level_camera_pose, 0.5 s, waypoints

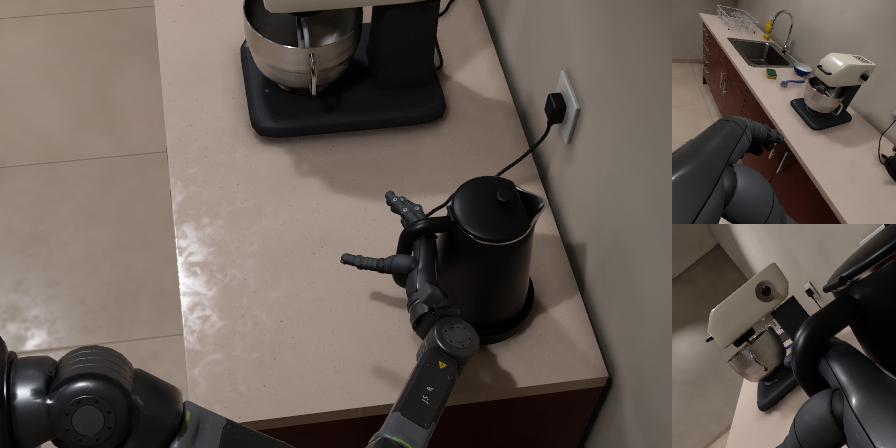R 91 1297 994, -80 13 59, 56 -19 81, 96, tips 15 -12 123, 21 106 124, 4 106 126, -12 107 122, -28 102 103. L -538 1060 925, 79 60 -8, -9 -2 -100, 96, tips 15 12 123, 21 -106 124, 4 -106 125, -13 -107 122, -28 -104 102. Camera 1445, 2 79 61, 100 -3 0
R523824499420513559556481581096t500500500i500500500m500500500r500500500l500500500 L366765481579560492491498400096t500500500i500500500m500500500r500500500l500500500

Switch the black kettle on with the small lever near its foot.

R525824497430509571570488571096i500499501r500499500l499502499
